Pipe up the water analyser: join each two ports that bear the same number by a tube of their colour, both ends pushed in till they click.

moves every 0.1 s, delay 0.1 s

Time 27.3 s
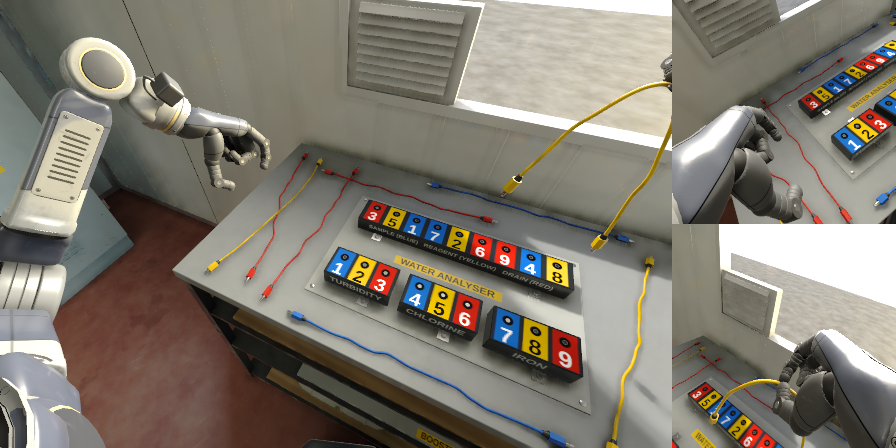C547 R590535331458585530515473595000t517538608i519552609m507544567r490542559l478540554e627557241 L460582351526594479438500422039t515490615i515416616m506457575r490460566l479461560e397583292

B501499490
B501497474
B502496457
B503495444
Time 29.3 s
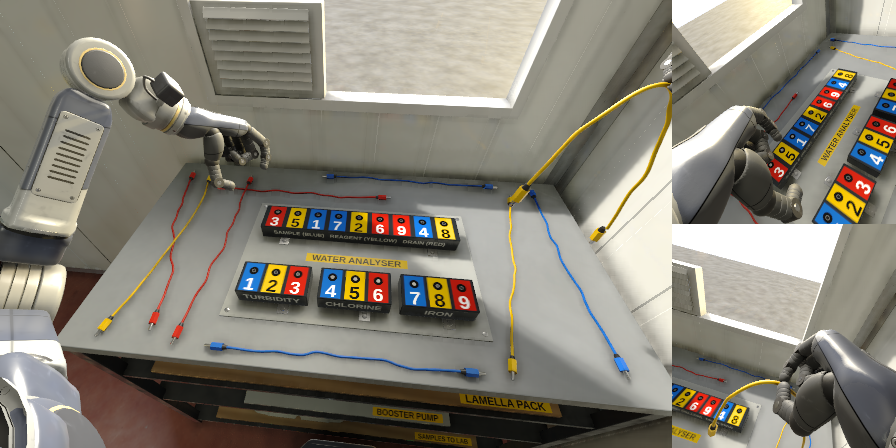C547 R590535331457585530515474595000t517538607i519552609m507544567r490542559l478540554e627557241 L460582351526594479438500422039t515490615i515416616m506457575r490460566l479461560e397583292

hold
hold
hold
hold
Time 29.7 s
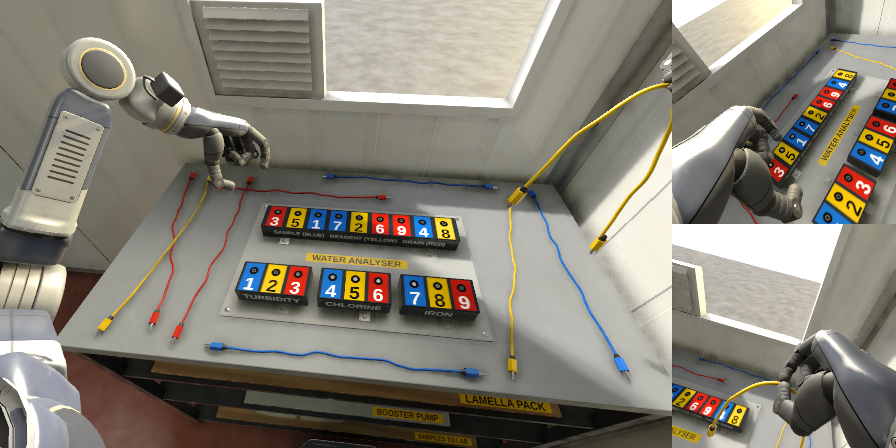C547 R590535331457585530515474595000t517539607i519552609m507544567r490542559l478540554e627557241 L460582351526594479438500422039t515490615i515416616m506457575r490460566l479461560e397583292

hold
hold
hold
hold
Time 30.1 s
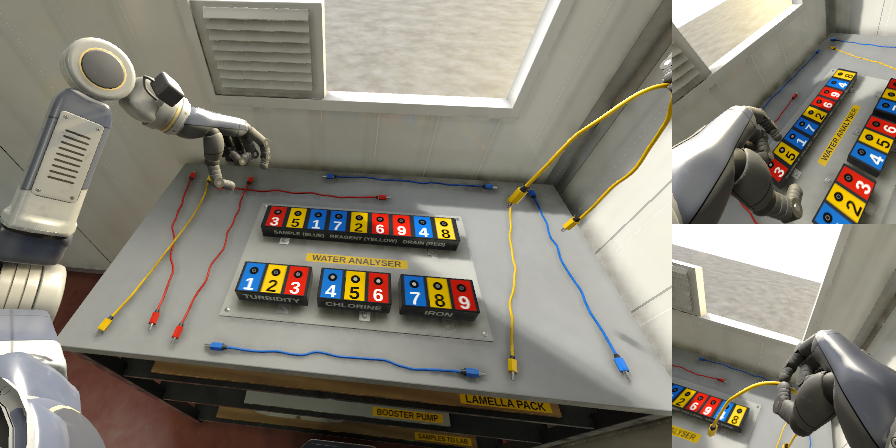C547 R590535331457585530515474595000t517539607i519552609m507544567r490542559l478540554e627557241 L460582351526594479438500422039t515490615i515416616m506457575r490460566l479461560e397583292

hold
hold
hold
hold
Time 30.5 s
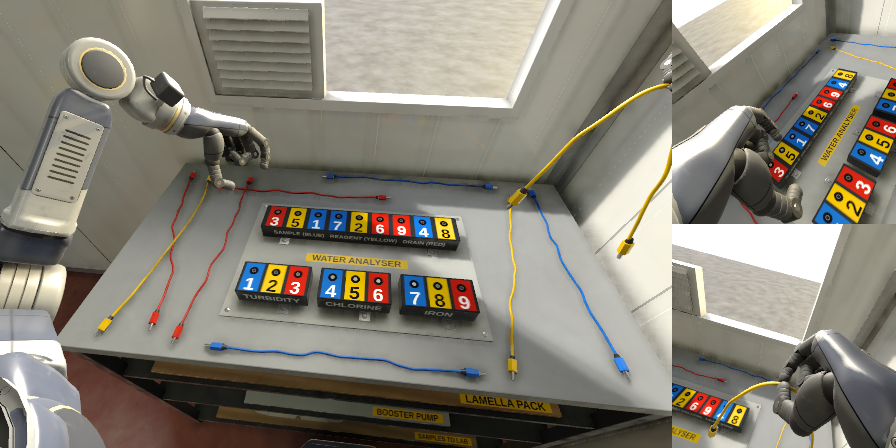C547 R590535331457585530515474595000t517539607i519552609m507544567r490542559l478540554e627557241 L460582351526594479438500422039t515490615i515416616m506457575r490460566l479461560e397583292

hold
hold
hold
hold
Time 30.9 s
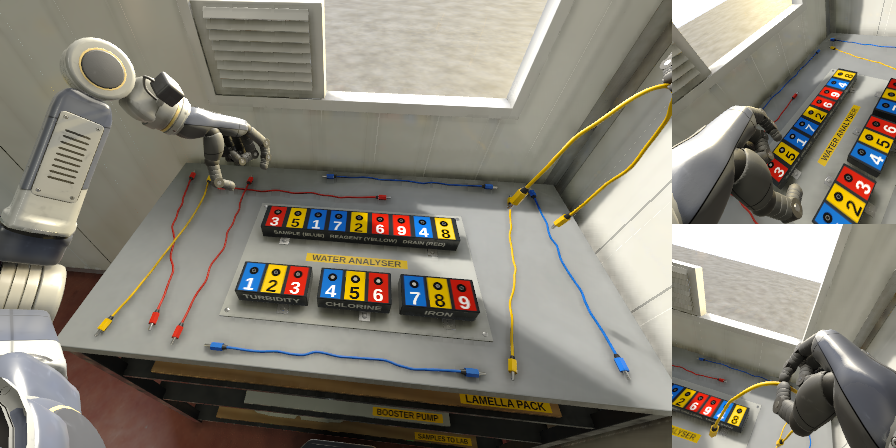C547 R590535331457585530515474595000t517539607i519552609m507544567r490542559l478540554e627557241 L460582351526594479438500422039t515490615i515416616m506457575r490460566l479461560e397583292

hold
hold
hold
hold
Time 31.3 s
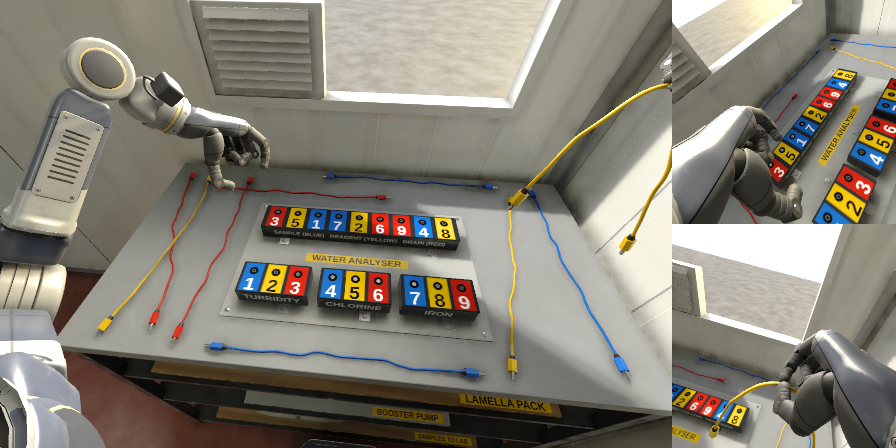C547 R590535331457585530515474595000t517539607i519552609m507544567r490542559l478540554e627557241 L460582351526594479438500422039t515490615i515416616m506457575r490460566l479461560e397583292

hold
hold
hold
hold
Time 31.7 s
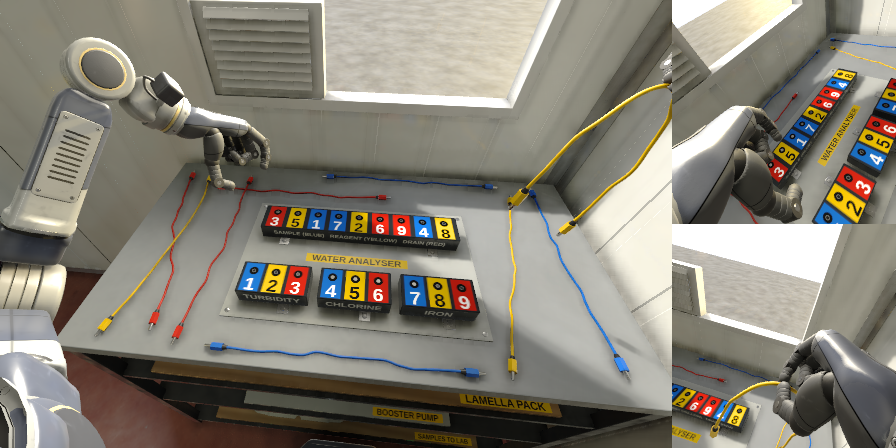C547 R590535331457585530515474595000t517539607i519552609m507544567r490542559l478540554e627557241 L460582351526594479438500422039t515490615i515416616m506457575r490460566l479461560e397583292

hold
hold
hold
hold
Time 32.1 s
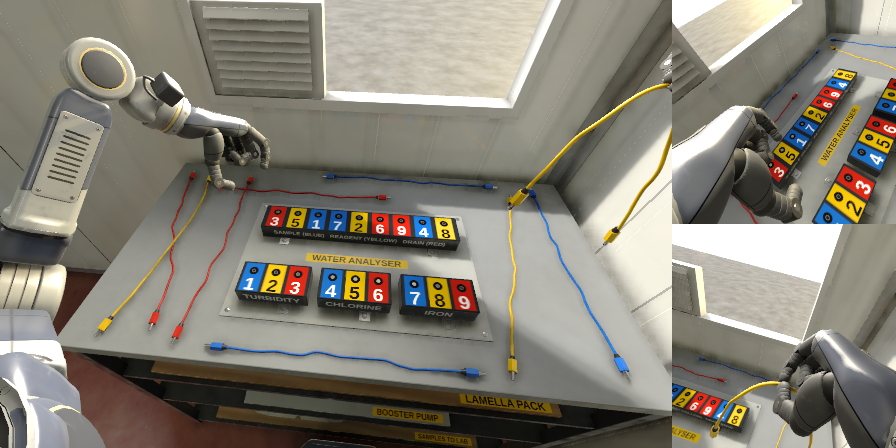C547 R590535331457585530515474595000t517539607i519552609m507544567r490542559l478540554e627557241 L460582351526594479438500422039t515490615i515416616m506457575r490460566l479461560e397583292

hold
L505499498
R500499499 L513498497
R502500499 L524497496
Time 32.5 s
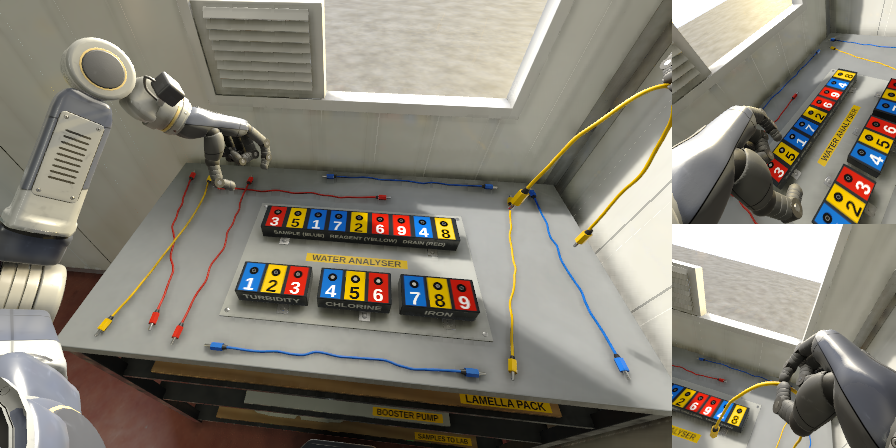C547 R590535331457585530515474595000t517539607i519552609m507544567r490542559l478540554e627557241 L460582351527594479438500422039t515490615i515416616m506457575r490460566l479461560e397583293

R502500499 L533496495
R502500499 L541495494
R501499499 L547494494e519490519
L549493493e520489519
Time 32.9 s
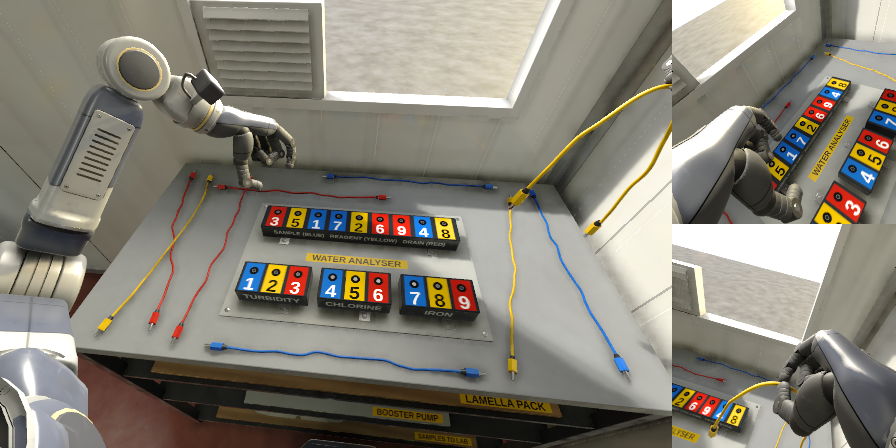C547 R591535331457585530515474595000t517539607i519552609m507544567r490542559l478540554e627557241 L475581350526594479438500422039t515490615i515416616m506457575r490460566l479461560e402582298

L549493493e524489520
L549494493e526489519
L549494493e530488519
L549493493e532487518
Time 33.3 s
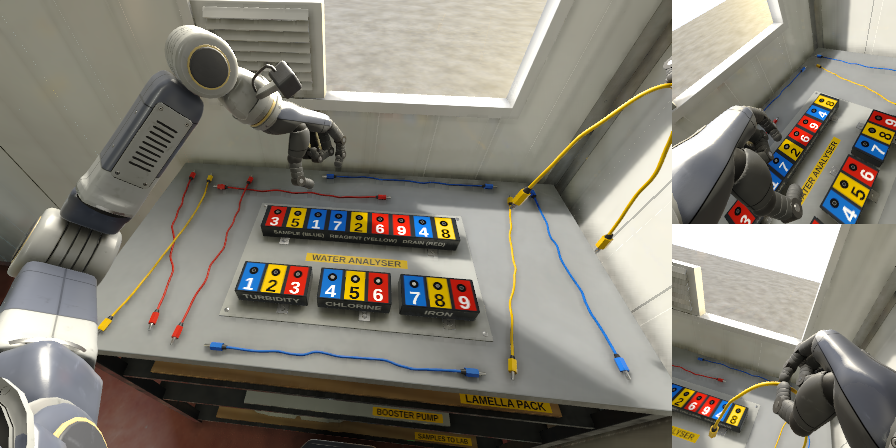C547 R591535331457585530515474595000t517539607i519552609m507544567r490542559l478540554e627557241 L497578347526594479438500422039t515490615i515416616m506457575r490460566l479461560e412577307

L549494493e532487516
L549494493e534487514
L548494493e536487512
L548494493e538487510
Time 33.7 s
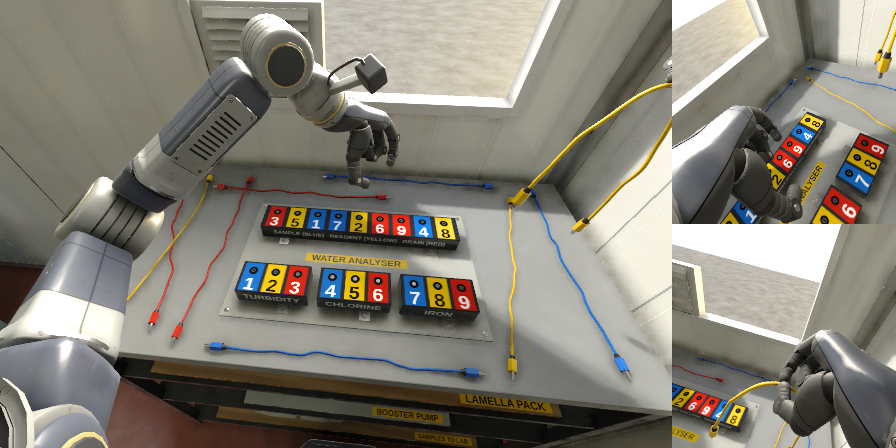C547 R591535331457585530515474595000t517539607i519552609m507544567r490542559l478540554e627557241 L519575344526594479438500422039t515490615i515416616m506457575r490460566l479461560e427571314

R499500499499500500500 L548493493e540486508
R499499499 L548493493e540486505
L547494494e540487502
L542495494e538488500
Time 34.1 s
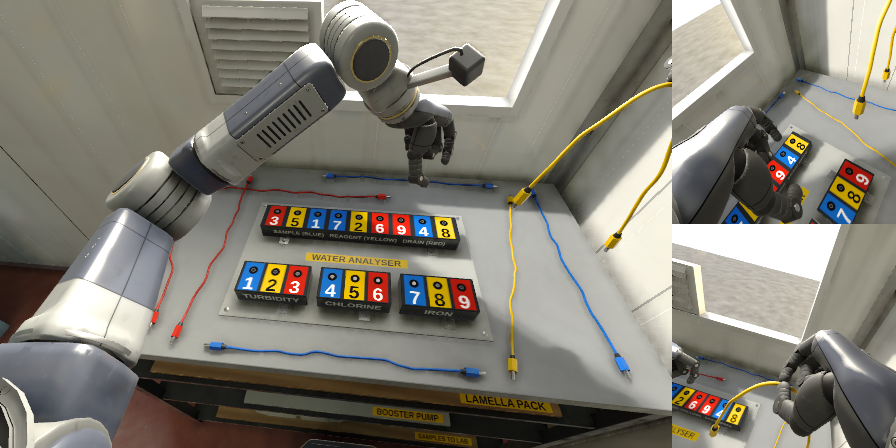C547 R591535331457585529515474596000t517539607i519552609m507544567r490542559l478540554e626556241 L541572342526594479437499422039t515490615i515416616m506457575r490460566l479461560e444564318

L535495494
L524496496
L514498497
L506499498
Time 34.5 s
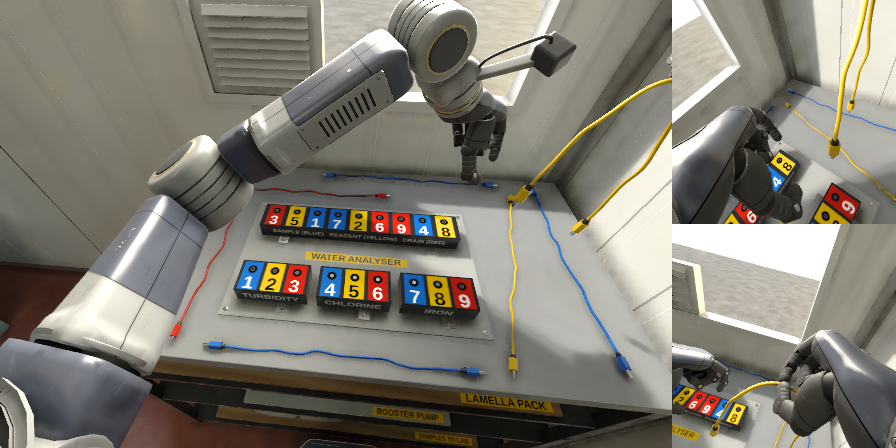C547 R591534331457585529515474596000t517539607i519552609m507544567r490542559l478540554e626555241 L556570340526594479437499422039t515490615i515416616m506457575r490460566l479461560e458558317

hold
hold
hold
hold
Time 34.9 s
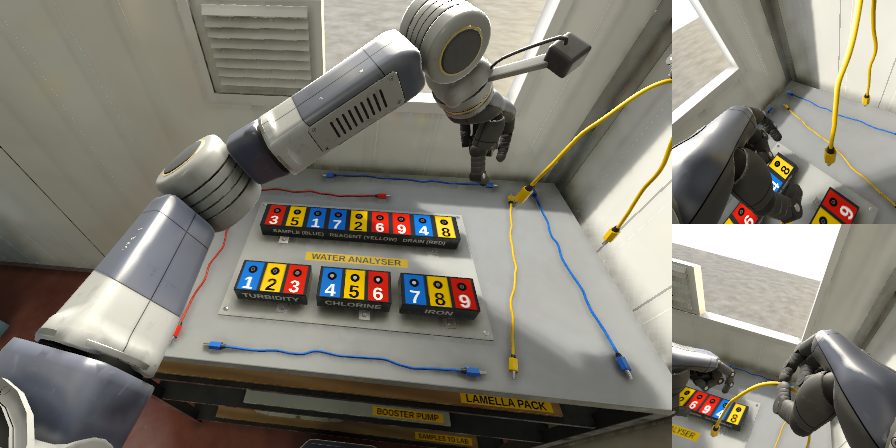C547 R591534331457585529515474596000t517539607i519552609m507544567r490542559l478540554e626556241 L559570340526594479438500422039t515490615i515416616m506457575r490460566l479461560e460558317

hold
R498499499 L498499499
R497499499
L498499499
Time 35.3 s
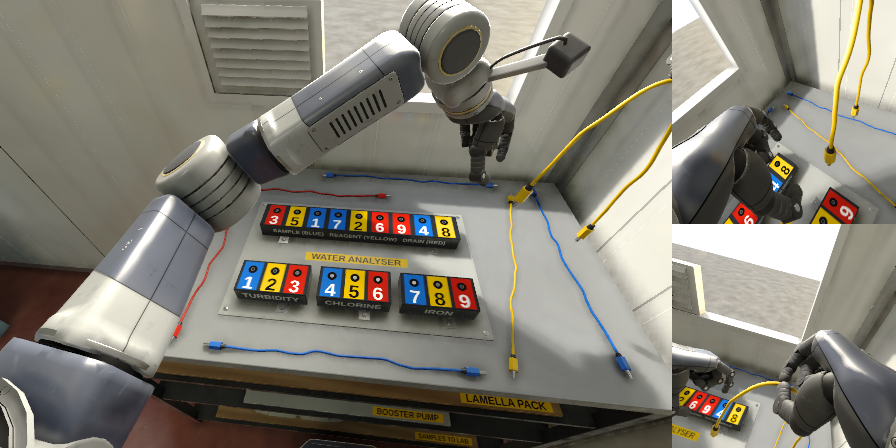C547 R591534331457585529515474596000t517539607i519552609m507544567r490542559l478540554e626556241 L559570340526594479438500422039t515490615i515416616m506457575r490460566l479461560e460558317

hold
hold
hold
hold
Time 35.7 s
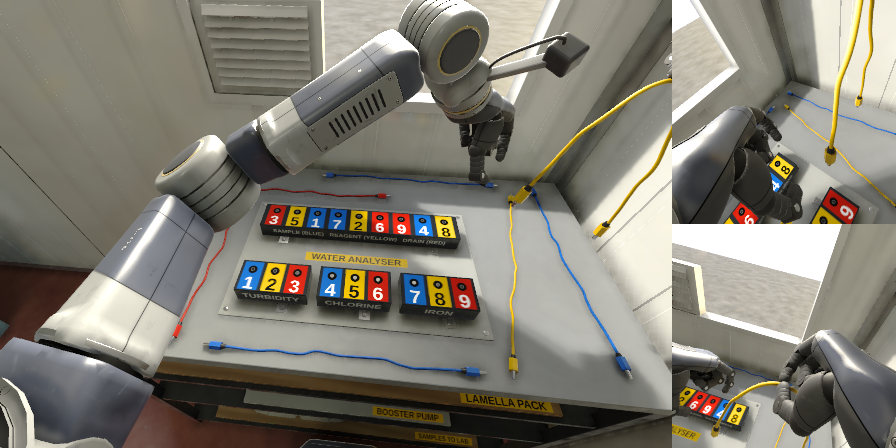C547 R591534331457585529515474596000t517539607i519552609m507544567r490542559l478540554e626556241 L559570340526594479438500422039t515490615i515416616m506457575r490460566l479461560e460558317

hold
hold
hold
hold
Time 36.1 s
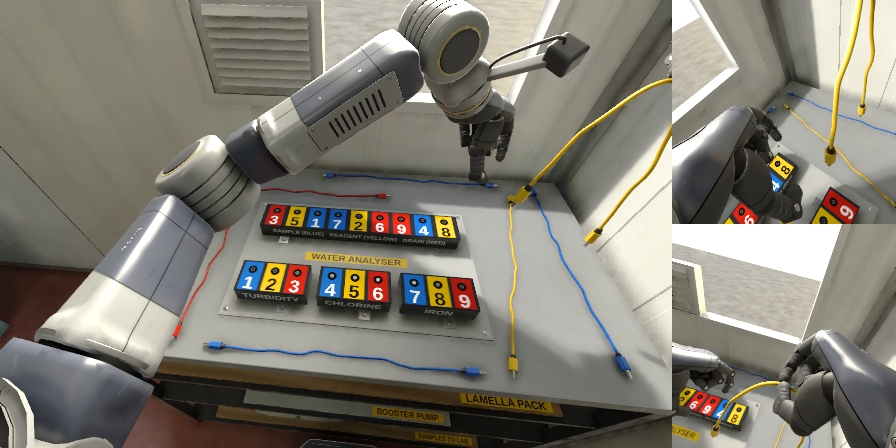C547 R591534331457585529515474596000t517539607i519552609m507544567r490542559l478540554e626555241 L559570340526594479438500422039t515490615i515416616m506457575r490460566l479461560e460558317

hold
hold
hold
hold
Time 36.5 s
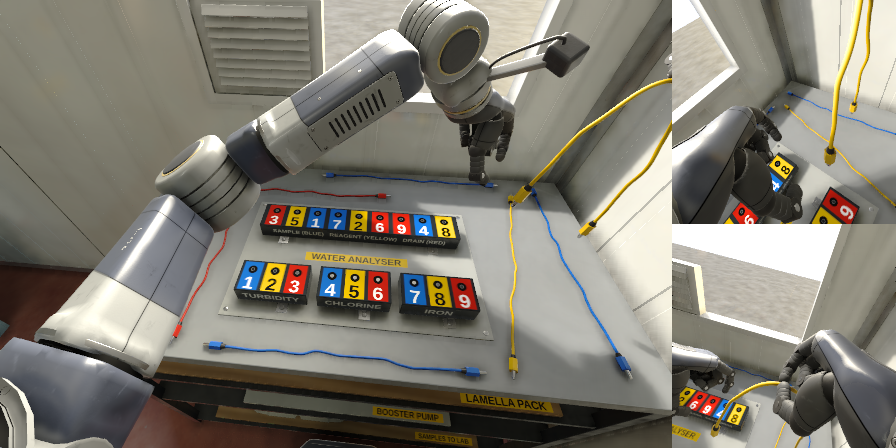C547 R591534331457585529515474596000t517539607i519552609m507544567r490542559l478540554e626555241 L559570340526594479438500422039t515490615i515416616m506457575r490460566l479461560e460558317

hold
hold
hold
hold
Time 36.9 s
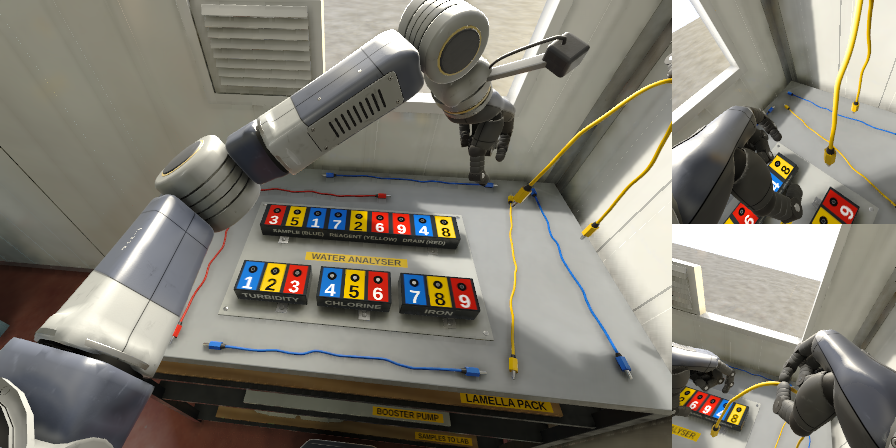C547 R591534331457585529515474596000t517539607i519552609m507544567r490542559l478540554e626556241 L559570340526594479438500422039t515490615i515416616m506457575r490460566l479461560e460558317

hold
hold
hold
hold
hold
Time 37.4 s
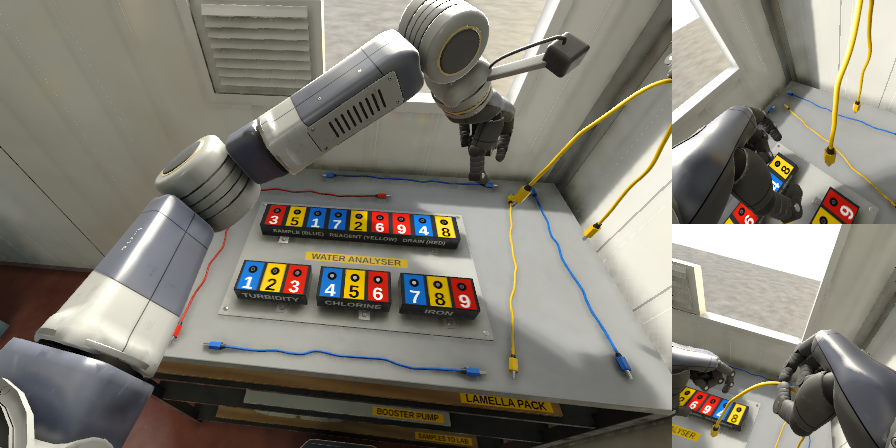C547 R591534331457585529515474596000t517539607i519552609m507544567r490542559l478540554e626556241 L559570340526594479438500422039t515490615i515416616m506457575r490460566l479461560e460558317

hold
L500501496500497500500t500496495i500505493
L501503493500494501500t501489493i501510493
L504505488499491503500t500496499i500503500m500500499r500500499l500500499e508492499
L507506485499489504500t500499497i500500497m500499500r499500500l500500499
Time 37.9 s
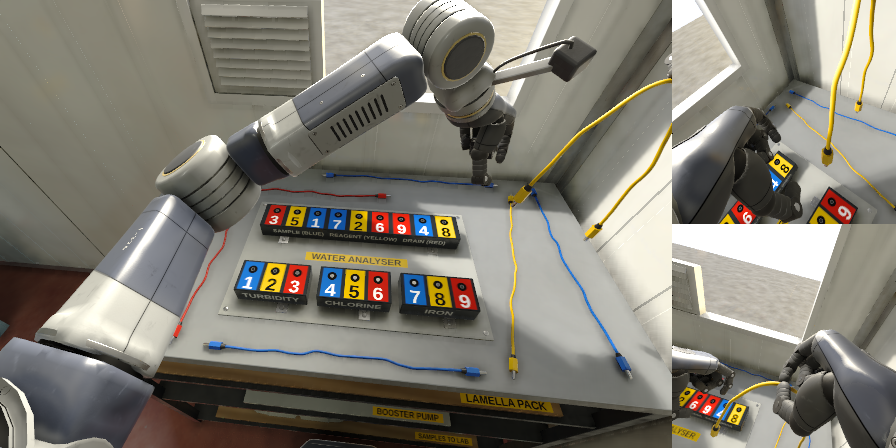C547 R591534331457585529515474596000t517539607i519552609m507544567r490542559l478540554e626555241 L559571339527594480441499419032t515486611i516422610m506457575r490460566l479461560e460558317

R499500498 L509507483499488504500t500500497i500501497l499500500
L509507485499489503500i501501496l500500501
L508503490500493502500t501497498i501503499
L505502494t501495499i501504500m500501500r501500500l501500500
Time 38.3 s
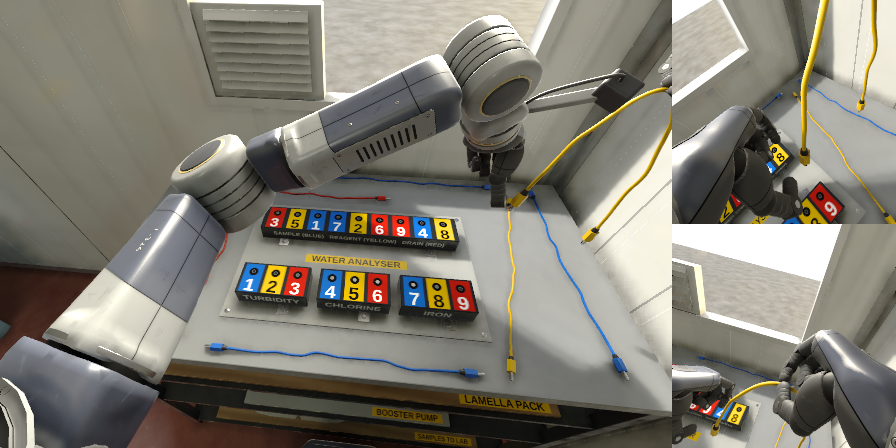C547 R591536331457585529515474596000t517539607i519552609m507544567r490542559l478540554e626557241 L563575333525595482454495411029t516484608i516424608m506456574r490460566l478461559e466557315

Lt500497499i500502499m500501499
L499500498t500498500i500502500m500501500
Li500502500
Lt500498499i500504499m500500498r500500498l500500498
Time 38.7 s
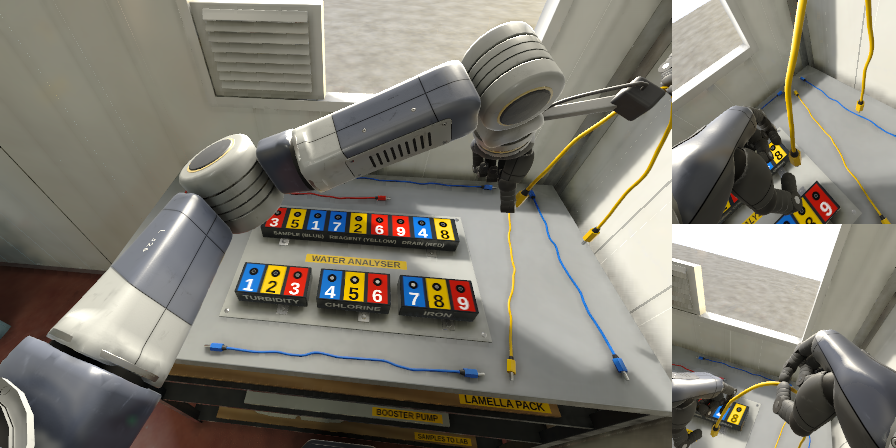C547 R591536331457585529515474596000t517539607i519552609m507544567r490542559l478540554e626557241 L565576331524596483458495409023t516479606i517427607m506457574r490460566l479461560e468557315

Lt501497500i501505500m500499500r499500500l500499500
L502500497500499500500t501496500i501505500l500500501
L506501495i500504501m500500501r500500501l500500501
L507501495501499500500t500497500i500505500
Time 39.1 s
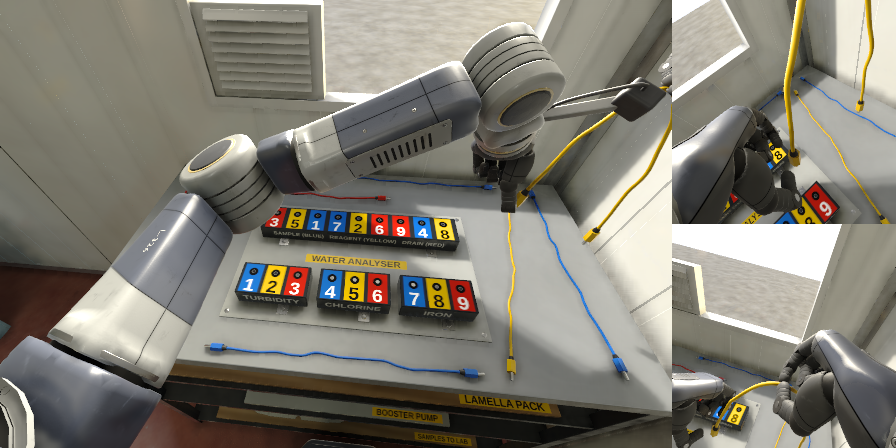C547 R591536331457585529515474596000t517539607i519552609m507544567r490542559l478540554e626557241 L565577331524596483459494409018t517477606i517432607m506456574r490460566l479461559e468557315

L506501496501498501500t500497500i500505500
L503500497t501497500i501505500
Lt501497500i501505500
Lt500497500i500505500
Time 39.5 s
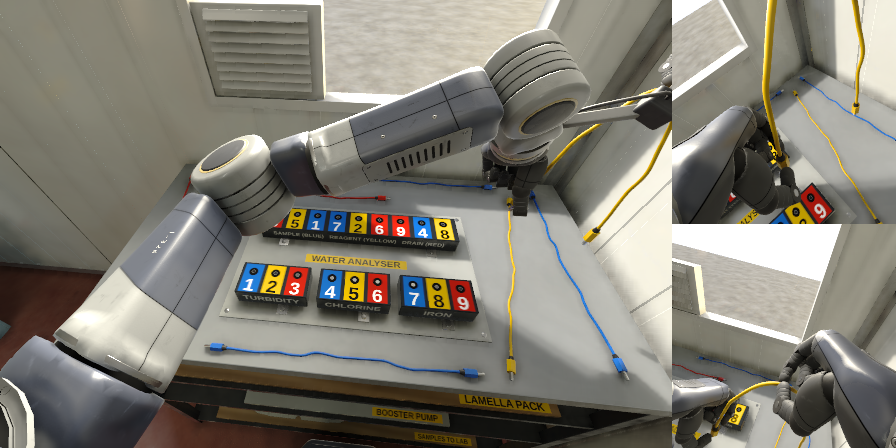C547 R591536331457585529515474596000t517539607i519552609m507544567r490542559l478540554e626557241 L568577330523596484460495408011t517473606i518437608m506457574r490460566l479461560e472556314

Lt500497500i500505500
Lt500496500i501505500
Lt500496500i501505500
Lt500500499i500501499
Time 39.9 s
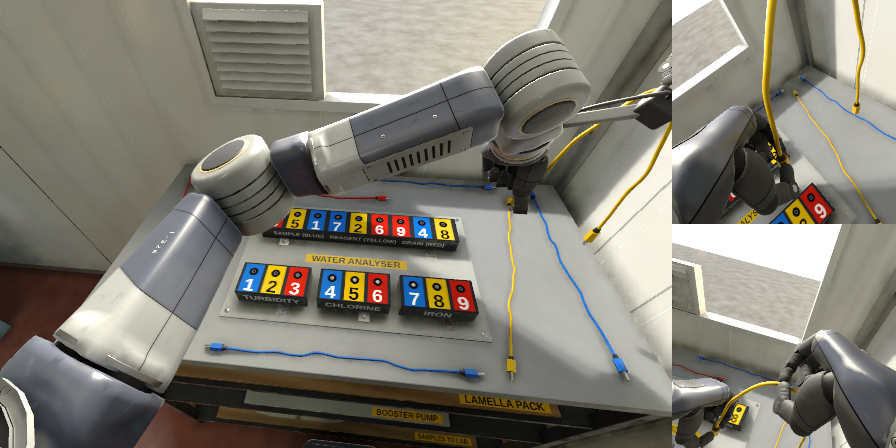C547 R591536331457585529515474596000t517539607i519552609m507544567r490542559l478540554e626557241 L568577330523596484460495408005t518469607i518442608m506457574r490460566l479461560e472556314

Lt501491495i502509494m500500499r500500498l500500499
Lt503481488i504518486m500500497r500500497l501500497
Lt503475484i505523482e503506499
Li504523481m500500497r500500497l501499497e506512499
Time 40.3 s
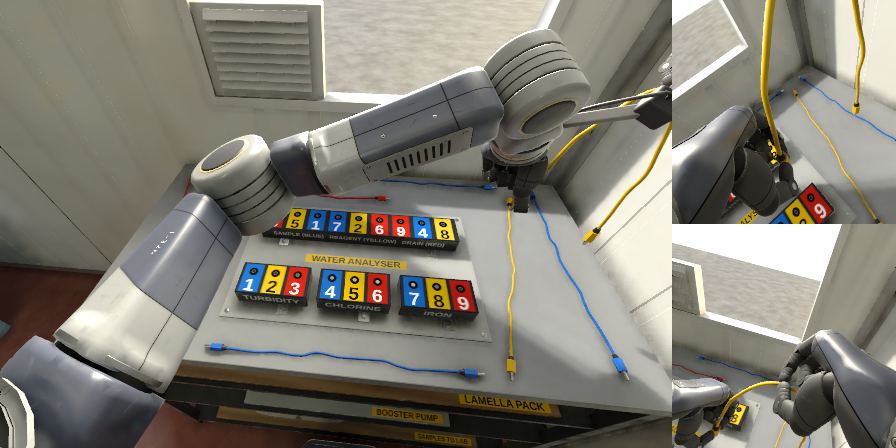C547 R591536331457585529515474596000t517539607i519552609m507544567r490542559l478540554e626557241 L568577330523596484460495408002t518467606i520444608m506457573r490460564l479461558e472556314

R499499499t501504498 L500499499t503474482i506525480m500500497r500500497l501500497e507514497
R502501499t500499501i499502500m500500502r500499501l501500501 L501494498501500499500m500500497l500500498e507509497
R507504498500499500500t499486506i497516505m500499505r500498503l500500502 L501489497m500500497r500500497l500500498e507502497
R515506497499499500500t497474508i496529507m500499506r500500504l500500503 L504477494501500498500
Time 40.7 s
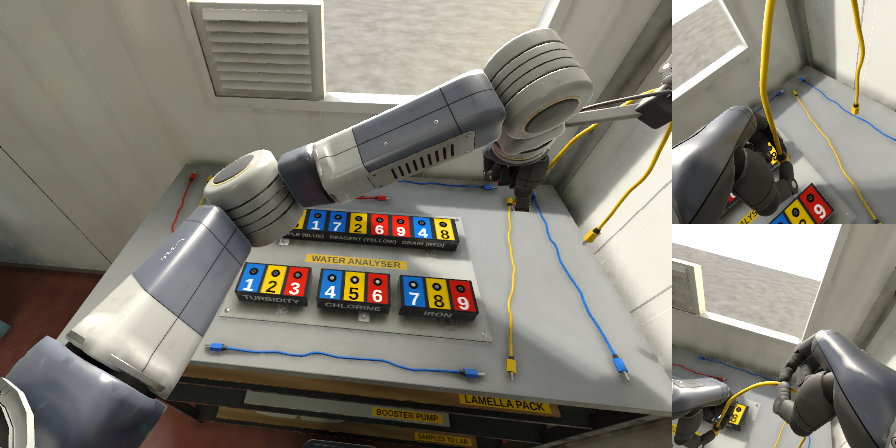C547 R591536331457586529515474596000t517539607i519552609m507544567r490542559l478540554e626558241 L569577330524596484460495408001t518466607i519443609m506457569r490460561l479461555e474561313

R522510496498499499500t498477506i497528506m499500505r500500504l500500503 L507467492m500500497r500499497l500499498
R529514496497499498500t497483502r500501503 L509458491501500497500
R534516496497498498500t500493500m500500502r500500502l500500502 L511451490501500496500i507526479m500500497l500499498
R533519496497498499500e500509497 L510453490501500497500m500499498r499499498
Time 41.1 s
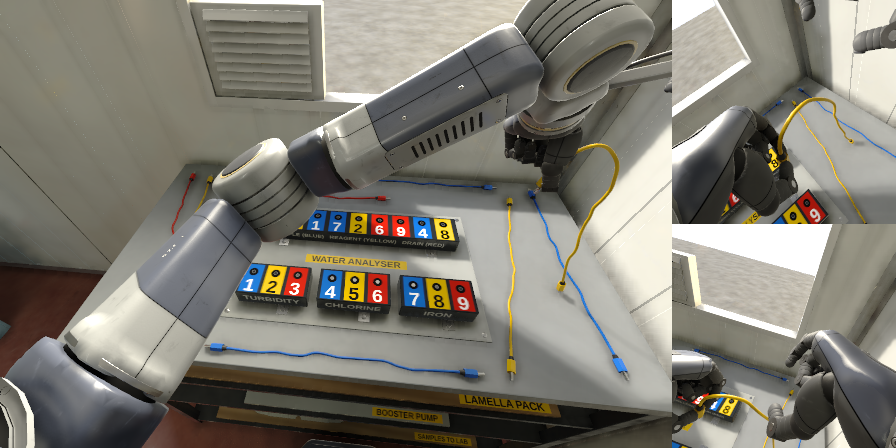C547 R601541330458587526513477596034t514514615i515582616m506544573r490541564l478540557e626561240 L572563327527595486460497408001t518466607i518443609m506457566r490459558l479460553e479554310

R529523496496498498500r500499501e500507495 L508459491501500497500
R521530495496498498500l501499501e500511495 L505470493
R513537495496498498500r500499501 L503480495m500499499r500498499l500499499e506485492
R507544495495498497500 L501490497500500499500
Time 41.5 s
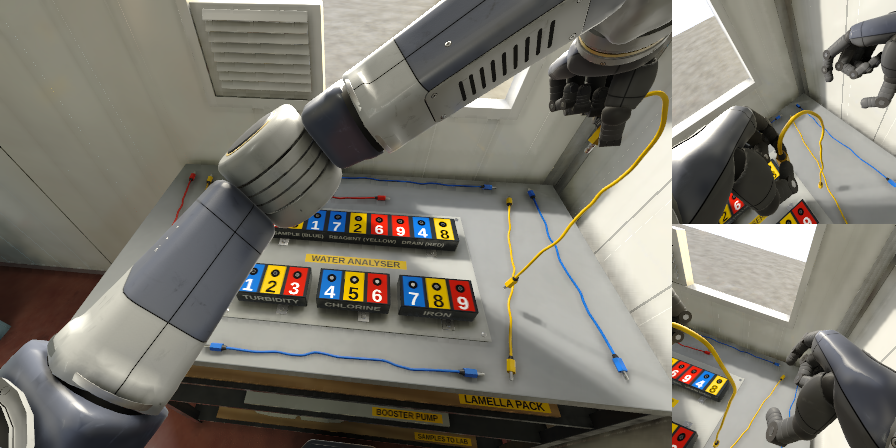C547 R614552328459589520509482598038t515510615i515583616m506543574r490541566l478540559e626565237 L576545324530594487460500408002t518466607i518443609m506456564r490459556l478459551e485543305

R501549495495498497500
R497553495495498497500
R497553495495497497500e494526492
R497552495495497497500e493524492 L499499499
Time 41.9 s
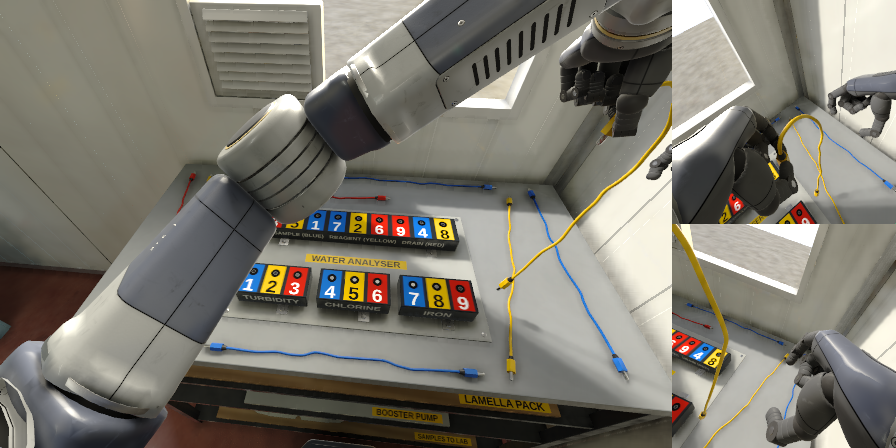C547 R616574326462592512505489599038t515510615i515583616m506543574r490540566l479539559e624578234 L577543323531594486460500408002t518466607i518443609m506455563r490457556l478458551e486541304

R497552495495498498500e492524493
R496552495495498498500e490525494
R495551496496498498500e489524494
R493550497497498498500e488524494
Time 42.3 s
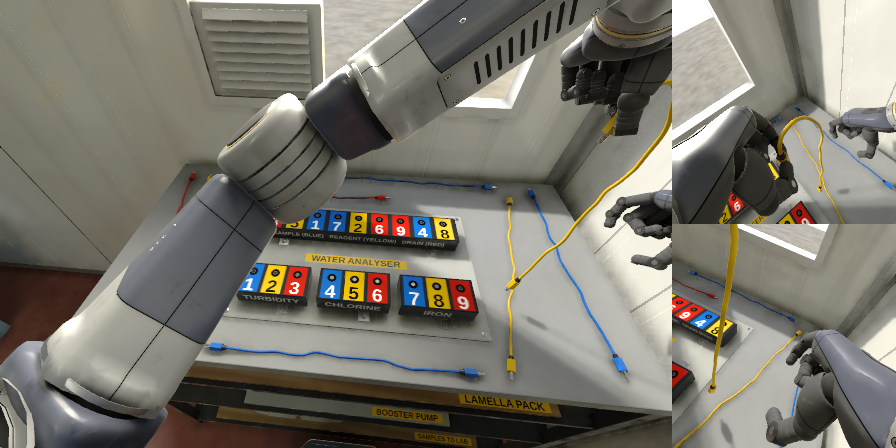C547 R615597324464593503501497600038t515510615i515583616m506543574r490540566l479539559e621589230 L577543323531594486460500408002t518466607i518443609m506455563r490457556l478458551e486541304

R491548499e487525494
R490542500e487523495
R491535499e488519496
R494526499
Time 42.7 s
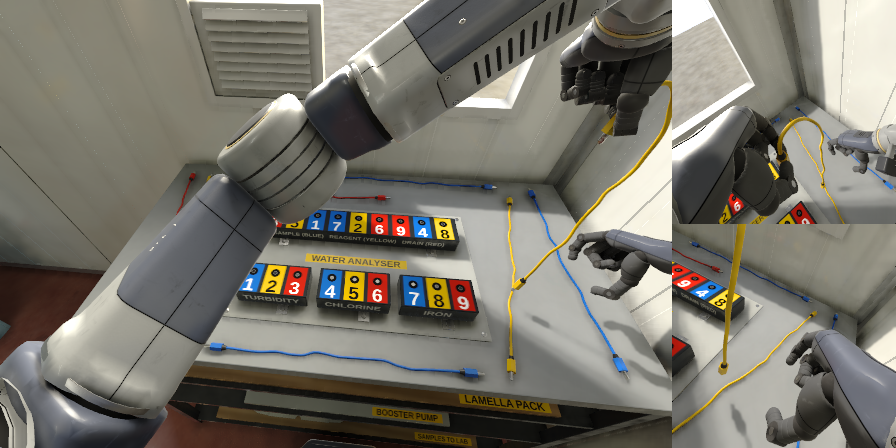C547 R612619324465594500499500600038t515510615i515583616m506543574r490540566l479539559e615599227 L577543323531594486460500408002t518466607i518443609m506455563r490457556l478458551e486541304

R495517499
R497508499
hold
hold
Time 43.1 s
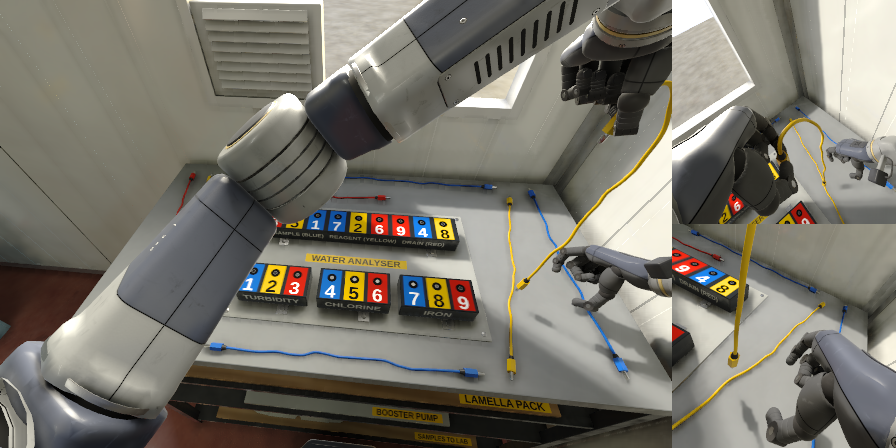C547 R610627323465594500499500600038t515510615i515583616m506543574r490540566l479539559e612604226 L577543323531594486460500408002t518466607i518443609m506455563r490457556l478458551e486541304

hold
hold
hold
hold
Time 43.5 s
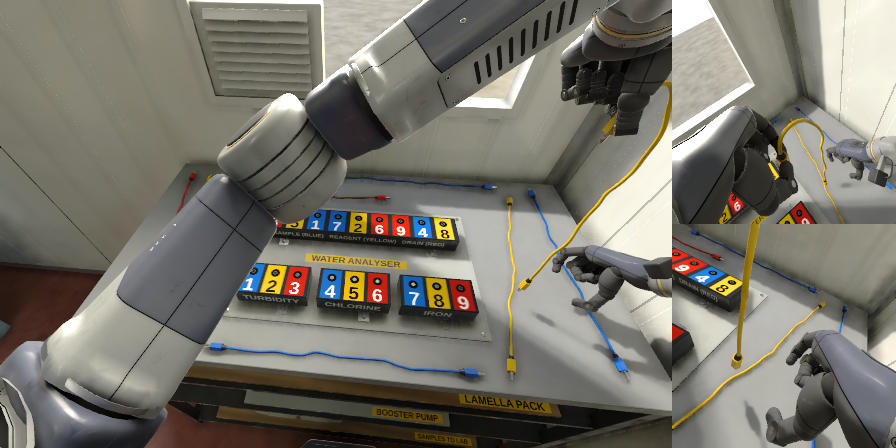C547 R610627323466594500499500600038t515510615i515583616m506543574r490540566l479539559e612604226 L577543323531594486460500408002t518466607i518443609m506455563r490457556l478458551e486541304

hold
hold
Li507526478
hold
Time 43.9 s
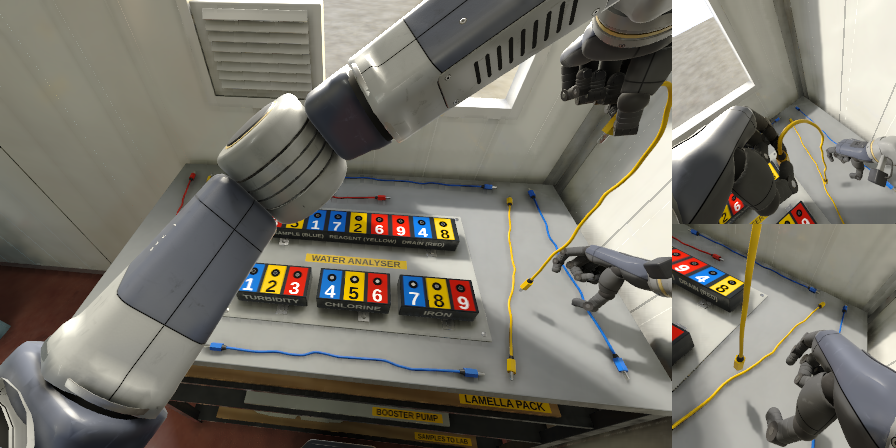C547 R610627323466594500499500600038t515510615i515583616m506543574r490540566l479539559e612604226 L577543323531594486460500408002t518466607i518443609m506455563r490457556l478458551e486541304

hold
hold
hold
hold
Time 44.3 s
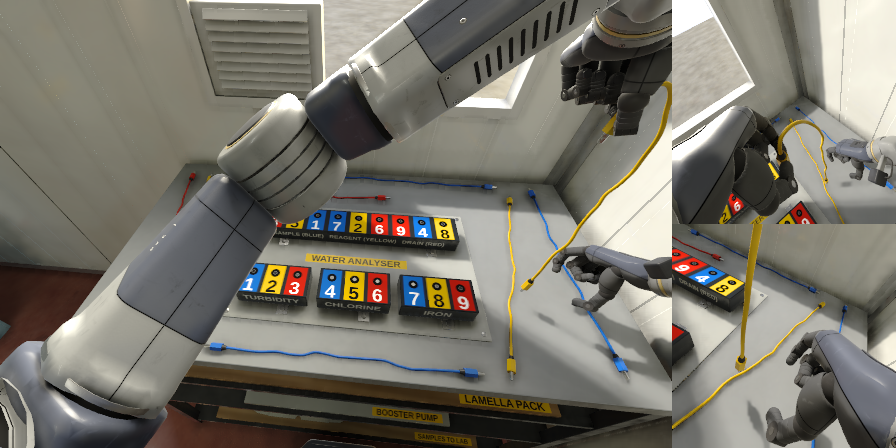C547 R610627323466594500499500600038t515510615i515583616m506543574r490540566l479539559e612604226 L577543323531594486460500408002t518466607i518443609m506455563r490457556l478458551e486541304

hold
hold
R497500500500502500500t500501498i500498496
R495501500500505501500t502510492i501490492
R491503499500509502500t500502500i500498500
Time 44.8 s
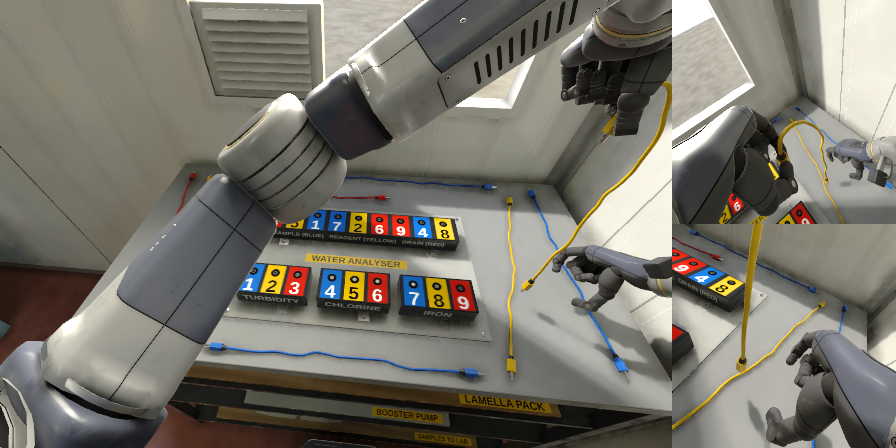C547 R610627324466594500500500600038t515510615i515583616m506543574r490540566l479539559e611604226 L577543323531594486460500408002t518466607i518443609m506455563r490457556l478458551e486541304

R488505500500512502500t500504499i500497500m500500498r500500498l500500499
R485505501501514502500t500500497i500499497m500501500r499500500l500499500
R483506501501515503500t501504494i501495494r500500501
R484505501501513503500t501501496i501499496m500500501r500500501l500500501e488511494
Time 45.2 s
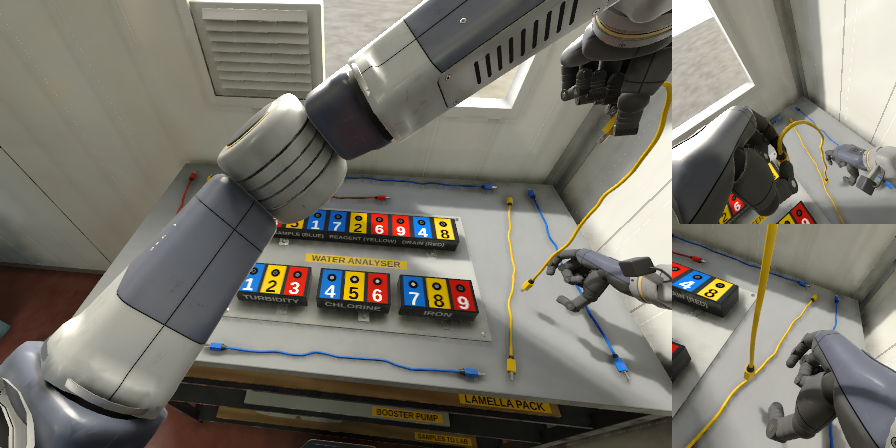C547 R606629324464593505514500599030t515516612i515578613m506543574r490540565l479539559e607609223 L577543323531594486460500408002t518466607i518443609m506455563r490457556l478458551e486541304

R486504501500509502500t501502498i501497499e492507497
R489502501500505501500t500501499i500498499e495504500 Lt502475482i507526477
R493500501t500503499i500496499m500500498r500500498l500500499e497502501
R496499500t499500500i500499500m499500500r500501500l501500500
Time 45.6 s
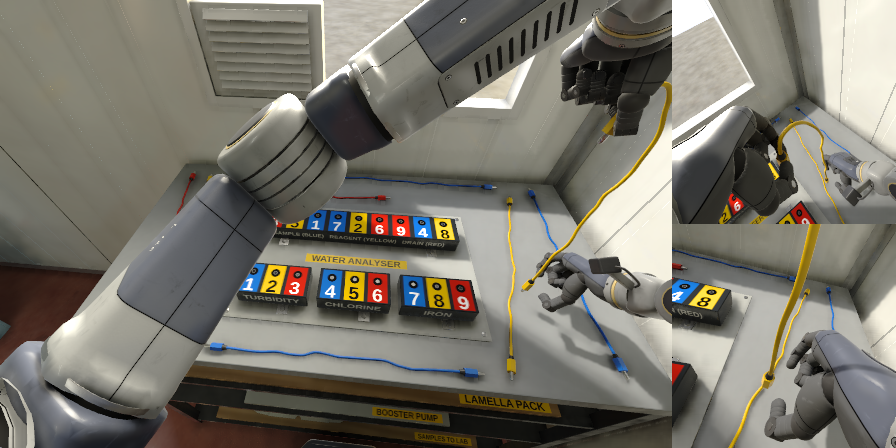C547 R599632325462591513532500595025t517519606i517573607m506544574r490540566l479539560e603613221 L577543323531594486460500408002t518466607i518443609m506455563r490457556l478458551e486541304

Rt500502500i500498500m500500499r500500499l500500499
Ri500501501m500500501r500500501l500500501
Rt500501500i500498500l501500500
R499500500t500502500i500496500l500500501
